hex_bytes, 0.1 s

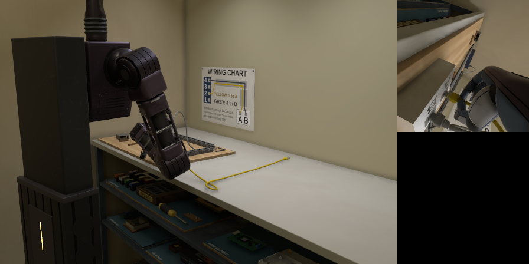R -140 366 1564, 74 40 54, -59 0 81, 0, tips 14 32 91, 15 46 93, 6 38 53, -9 36 47, -18 35 43. Base. Camera 1287, 0 20 98, 100 0 0

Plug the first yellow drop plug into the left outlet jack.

80A7FC809800800800FE2800800800800800800800800800800800800800800800800800800
